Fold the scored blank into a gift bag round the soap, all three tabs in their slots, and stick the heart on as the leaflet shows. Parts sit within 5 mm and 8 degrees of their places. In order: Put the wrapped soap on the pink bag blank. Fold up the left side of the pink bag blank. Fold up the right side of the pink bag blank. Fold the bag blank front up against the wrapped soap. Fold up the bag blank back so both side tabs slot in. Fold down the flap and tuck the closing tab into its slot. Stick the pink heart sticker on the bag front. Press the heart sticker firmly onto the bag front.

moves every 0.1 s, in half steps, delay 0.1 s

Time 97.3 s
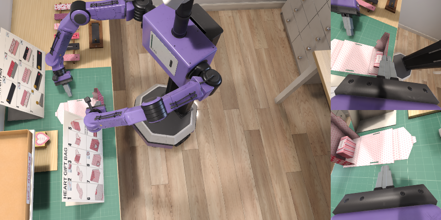C568 R401905423532569435406514469000e426800485 L446875401498570572597485518000e515787361

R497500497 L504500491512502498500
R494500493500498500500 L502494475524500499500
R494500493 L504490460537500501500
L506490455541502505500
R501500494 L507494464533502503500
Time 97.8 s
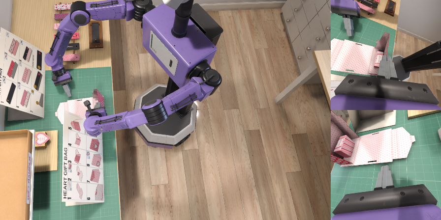C568 R400905423532569435406514469000e427801485 L446874398498564577597483517000e516791358

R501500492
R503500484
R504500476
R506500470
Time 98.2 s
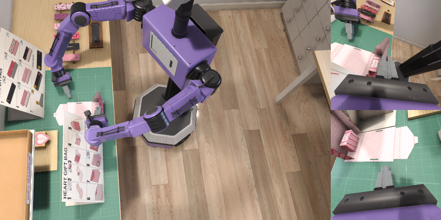C568 R400905421532569435406514468000e427801484 L447873393497552585598483514002e518799355

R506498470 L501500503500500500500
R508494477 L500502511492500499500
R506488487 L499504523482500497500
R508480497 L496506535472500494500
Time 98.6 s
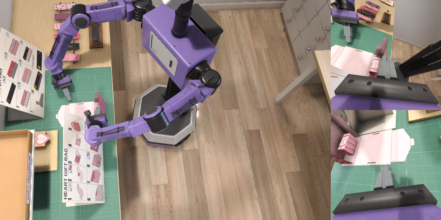C568 R401905417532569435406514468000e427801481 L447874394497552585598483513000e518799355

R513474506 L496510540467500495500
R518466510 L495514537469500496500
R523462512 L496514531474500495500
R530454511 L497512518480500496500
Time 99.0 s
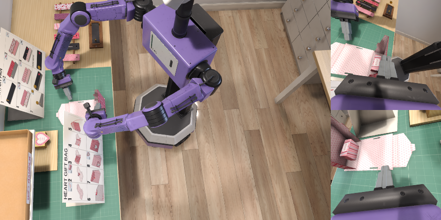C568 R403902417532569435406514468000e427797482 L446874399498563578597483516001e516792358

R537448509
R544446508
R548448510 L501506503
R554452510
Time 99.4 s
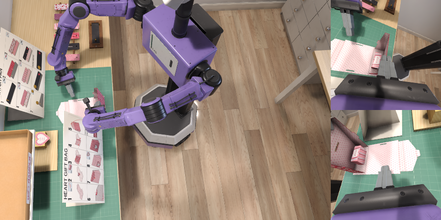C568 R409893419532569435406514469000e427785487 L446875401500568573597483517000e514789361

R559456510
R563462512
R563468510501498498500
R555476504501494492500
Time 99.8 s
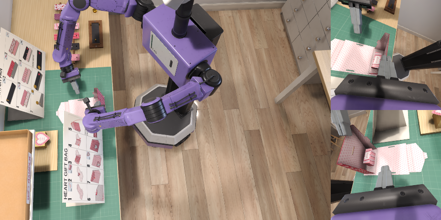C568 R418886420532569435406514469000e429777492 L446875401500568573597483517000e514789361

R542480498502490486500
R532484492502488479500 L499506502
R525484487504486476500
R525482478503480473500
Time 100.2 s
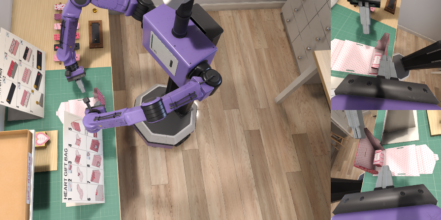C568 R424883420539567437409521465000e430775490 L446875401499569573597483517000e514788361

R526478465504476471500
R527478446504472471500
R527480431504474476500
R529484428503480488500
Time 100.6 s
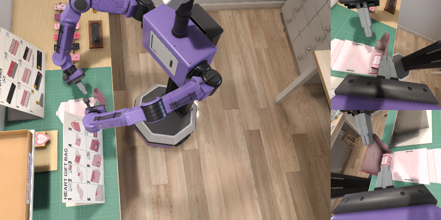C568 R428880415556562445418534455000e430779481 L446875401500569573597483517000e514788361

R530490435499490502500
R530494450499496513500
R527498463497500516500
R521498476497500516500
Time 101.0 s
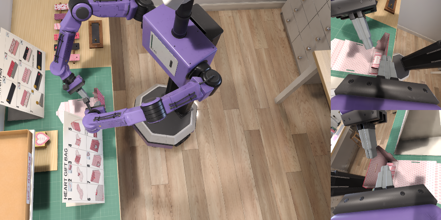C568 R433878406560561449421536450000e431779476 L446875401500568573597482517000e514789361

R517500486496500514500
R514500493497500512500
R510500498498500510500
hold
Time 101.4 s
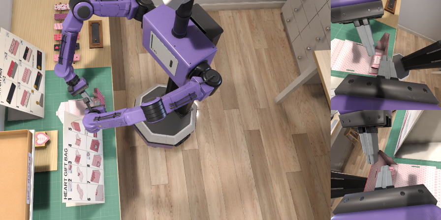C568 R436878402555565448419529449000e432776475 L446875401500569573597483517000e514789361

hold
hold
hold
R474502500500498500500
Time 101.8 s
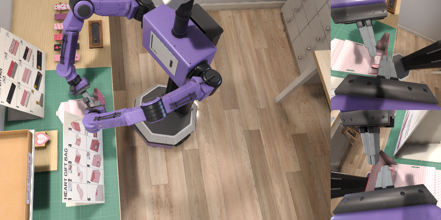C568 R437878402554566448418526449000e433775475 L446875401500569573597483517000e514789361

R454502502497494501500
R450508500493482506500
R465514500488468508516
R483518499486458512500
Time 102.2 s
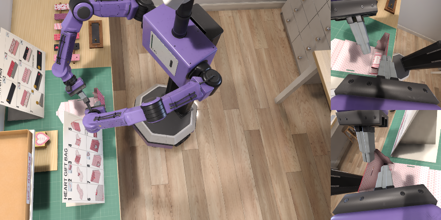C568 R431879403555566449420524445000e432777474 L446875401500569573597483517000e514789361

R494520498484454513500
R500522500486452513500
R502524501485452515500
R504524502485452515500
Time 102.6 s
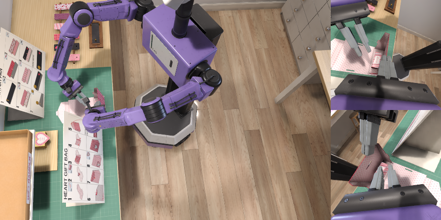C568 R430882402562566458435514426016e432784471 L446875401500569573597483517000e514789361

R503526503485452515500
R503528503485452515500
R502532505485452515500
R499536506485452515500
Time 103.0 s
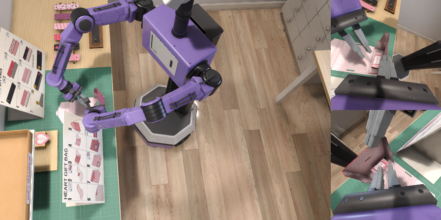C568 R430886403566569470458501409016e433790466 L446875401500569573597483517000e514788361

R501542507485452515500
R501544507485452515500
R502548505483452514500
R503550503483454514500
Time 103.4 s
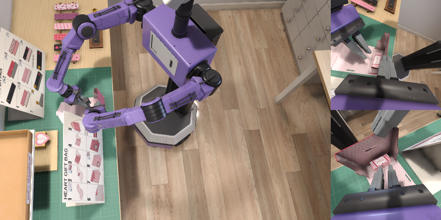C568 R431892404567572480479492402016e434795463 L446875401500569573597483517000e514788361

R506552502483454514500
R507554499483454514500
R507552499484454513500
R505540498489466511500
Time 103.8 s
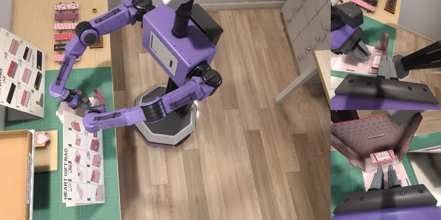C568 R431900404565575490505483402016e436803459 L446875401500569573597483517000e514788361

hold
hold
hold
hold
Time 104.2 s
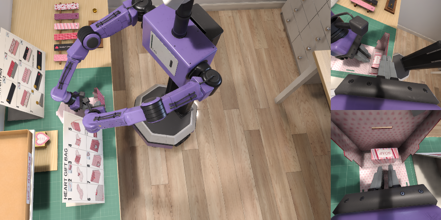C568 R432903404563577495517479404016e438807456 L446875401500569573597483517000e514788361

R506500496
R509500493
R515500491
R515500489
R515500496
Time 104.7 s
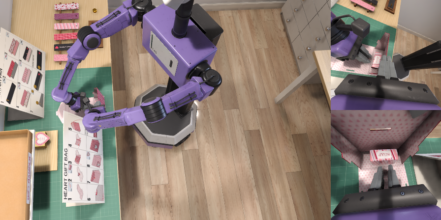C568 R433904403563577495517480404016e438807456 L446875401500569573597483517000e514788361

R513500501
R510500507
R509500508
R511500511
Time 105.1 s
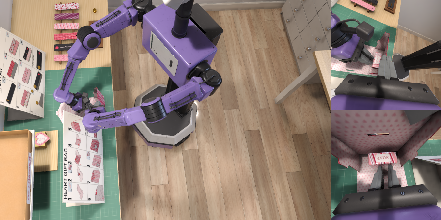C568 R436903403563577495517480404016e438805455 L446875401500569573597483517000e514788361

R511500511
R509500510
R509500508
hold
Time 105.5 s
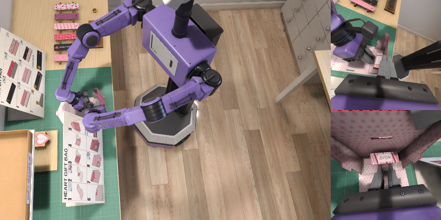C568 R437903404563577495517480404016e438802456 L446875401500569573597483517000e514789361

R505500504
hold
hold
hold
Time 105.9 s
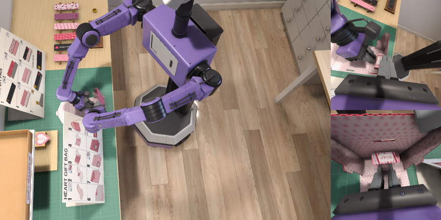C568 R438904405563577495517480404016e437802456 L446875401500569573597483517000e514788361

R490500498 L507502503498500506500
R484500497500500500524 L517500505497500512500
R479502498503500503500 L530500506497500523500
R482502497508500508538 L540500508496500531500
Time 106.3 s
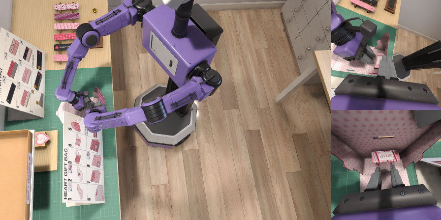C568 R436903405563577495517480404040e437802456 L447875401497569572597486517000e515787360

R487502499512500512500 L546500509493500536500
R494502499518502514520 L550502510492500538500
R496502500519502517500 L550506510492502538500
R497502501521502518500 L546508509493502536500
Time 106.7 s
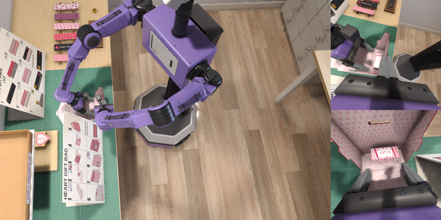C568 R435904405559581499517487402086e439802454 L453874402484570570598505518000e522780354

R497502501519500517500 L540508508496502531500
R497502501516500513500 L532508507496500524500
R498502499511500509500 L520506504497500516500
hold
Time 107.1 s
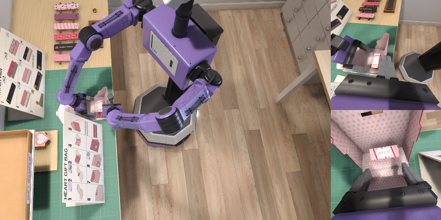C568 R434904405552585508518499402086e442800450 L460875404472568568596523517000e531778346

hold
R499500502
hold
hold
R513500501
